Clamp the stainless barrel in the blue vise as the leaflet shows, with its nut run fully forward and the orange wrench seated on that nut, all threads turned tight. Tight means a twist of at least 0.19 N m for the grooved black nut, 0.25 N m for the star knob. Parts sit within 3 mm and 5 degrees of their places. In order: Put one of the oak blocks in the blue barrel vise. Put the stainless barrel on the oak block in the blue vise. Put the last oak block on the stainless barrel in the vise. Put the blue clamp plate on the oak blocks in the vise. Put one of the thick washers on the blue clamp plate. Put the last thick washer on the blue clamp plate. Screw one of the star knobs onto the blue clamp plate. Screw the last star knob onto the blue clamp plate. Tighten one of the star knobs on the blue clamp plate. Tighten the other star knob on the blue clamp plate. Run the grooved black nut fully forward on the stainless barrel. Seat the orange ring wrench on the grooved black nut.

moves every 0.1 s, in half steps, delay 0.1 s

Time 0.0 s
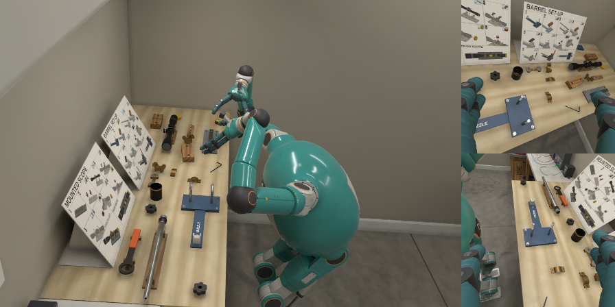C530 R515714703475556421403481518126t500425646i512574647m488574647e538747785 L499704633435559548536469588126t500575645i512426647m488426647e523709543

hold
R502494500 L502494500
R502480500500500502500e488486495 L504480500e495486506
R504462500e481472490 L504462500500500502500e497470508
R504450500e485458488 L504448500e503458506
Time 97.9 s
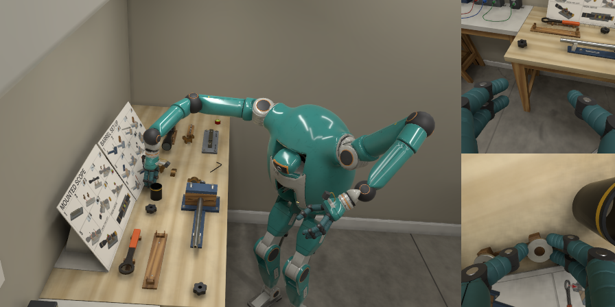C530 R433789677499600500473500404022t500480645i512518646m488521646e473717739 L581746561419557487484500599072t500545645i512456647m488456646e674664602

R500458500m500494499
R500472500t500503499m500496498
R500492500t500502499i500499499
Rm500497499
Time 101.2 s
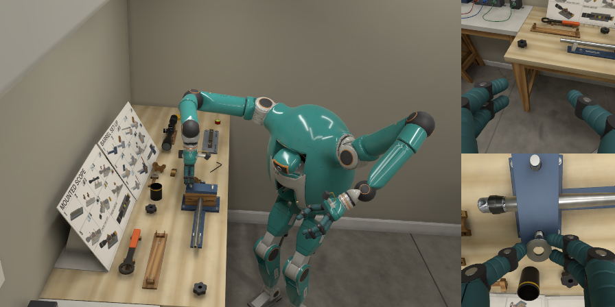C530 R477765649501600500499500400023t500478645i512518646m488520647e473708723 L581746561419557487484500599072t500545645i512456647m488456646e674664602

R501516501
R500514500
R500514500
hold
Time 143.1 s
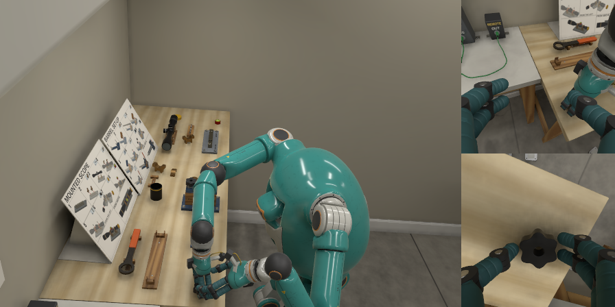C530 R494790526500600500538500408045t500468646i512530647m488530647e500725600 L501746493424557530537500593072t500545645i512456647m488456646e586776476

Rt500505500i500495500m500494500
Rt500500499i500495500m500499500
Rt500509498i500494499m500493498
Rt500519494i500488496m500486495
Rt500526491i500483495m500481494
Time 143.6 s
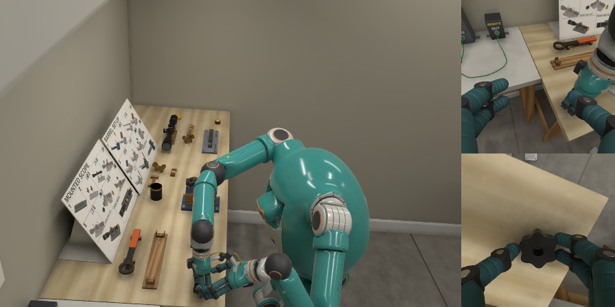C530 R494790526500600500538500408040t500470645i512527647m488527647e500725600 L501746493424557530537500593072t500545645i512456647m488456646e586776476

R500498500i500483494
R500488500t500525491i500482494m500481494
R500474500
R500462500
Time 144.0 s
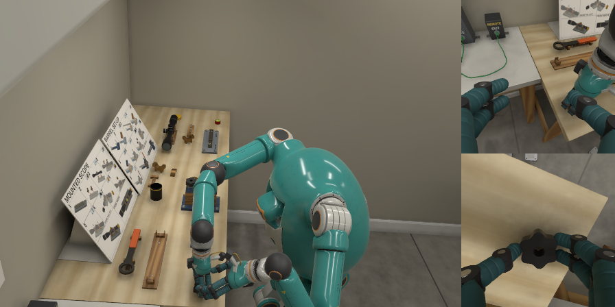C530 R494788526500600500538500408038t500471645i512527646m488527646e500724601 L501746493424557530537500593072t500545645i512456647m488456646e586776476

R500458500
R500470500
hold
hold
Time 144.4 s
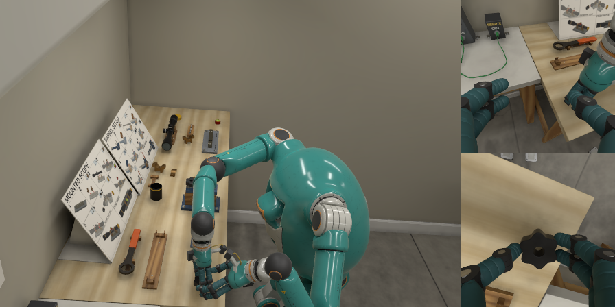C530 R494781526500600500538500408038t500471645i512527646m488527646e499720601 L501746493424557530537500593072t500545645i512456647m488456646e586776476

hold
R478476530500474500500e476480531
R459450560500446498500e457468559
R447438574500434498500e456466570
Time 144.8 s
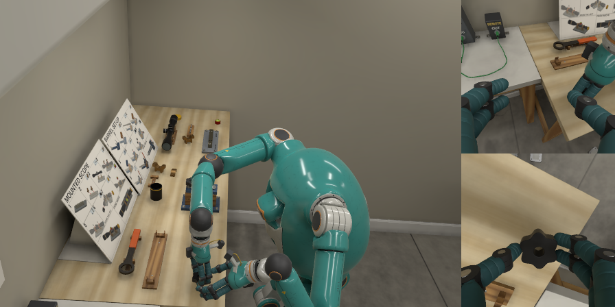C530 R490776532500600500555500417038t500471645i512527646m488527646e495717607 L501746492424557530537500593072t500545645i512456647m488456646e586776476

R449440572500434498500e465470566
R450440570500434498500e470470563
R452442569500434498500e475472560
R452440571500434498500e480472557
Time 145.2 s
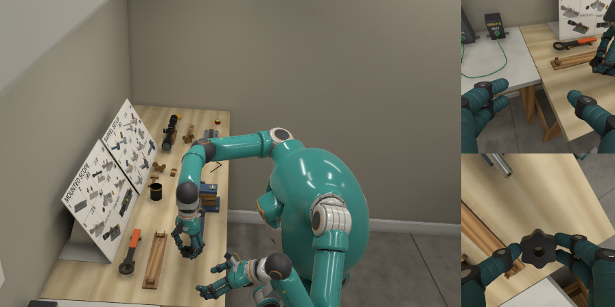C530 R479763547502600501588499453038t500471645i512527646m488527646e488711621 L501746492424557530537500593072t500545645i512456647m488456646e586776476

R453444567502438499500e486472550
R472466540502462499500
R491490512
R500498500500498500500
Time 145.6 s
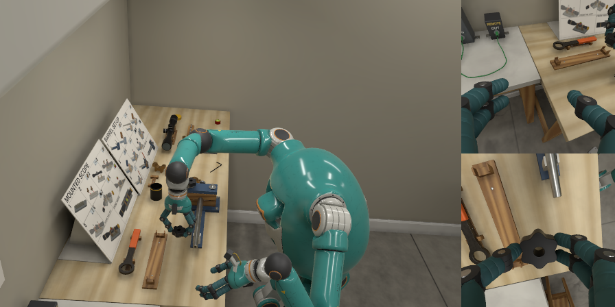C530 R473755557503600502598498481038t500471645i512527646m488527646e486707628 L501746493424557530537500593072t500545645i512456647m488456646e586776476

R500500498
hold
B500499499
B497497492
B492493480
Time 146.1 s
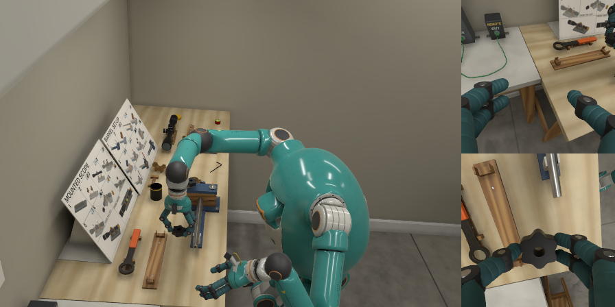C530 R473755557503600502598498481038t500471645i512527646m488527646e486707628 L501746493424557530537500593072t500545645i512456647m488456646e585776476

B487489465
B482485452
B478481441
B475479433
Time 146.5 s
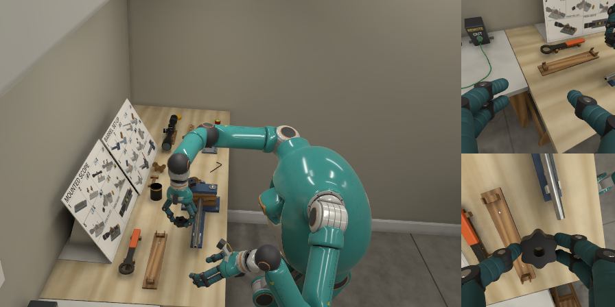C530 R474755577503600502595498469038t500471645i512527646m488527646e497707651 L494746510428557539548500588072t500545645i512456647m488456646e574776486

B472478428
B472478427
B473478429
B475480435
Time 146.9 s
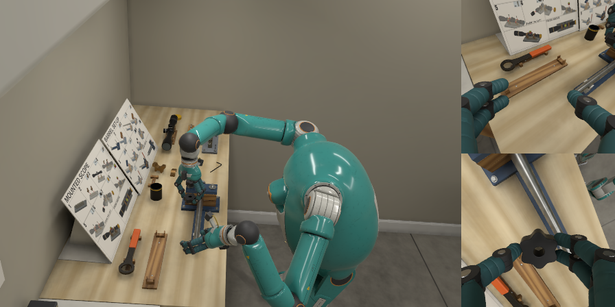C530 R482755615503600501586498450038t500472645i512527646m488527646e521707682 L488746545438557554565500576072t500545645i512456647m488456646e560776504

B479482443
B483486454
B488490467
B493494482
